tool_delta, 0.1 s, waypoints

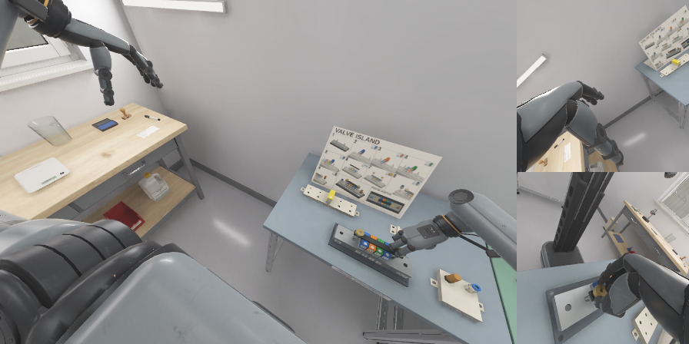R 488 612 199, 1 100 0, -99 1 -12, 16, tips 15 31 122, 25 66 124, 6 61 123, -13 40 62. L -295 167 420, 0 100 0, -51 0 -86, 96, tips 17 13 122, 29 -106 123, 6 -107 125, -18 -107 121. Base. Camera 720, 0 73 68, 100 0 0

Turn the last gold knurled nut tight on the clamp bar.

R501502499500499560485t505522492i499487496m500492497r500500498 L499502500500500500500 B500500500
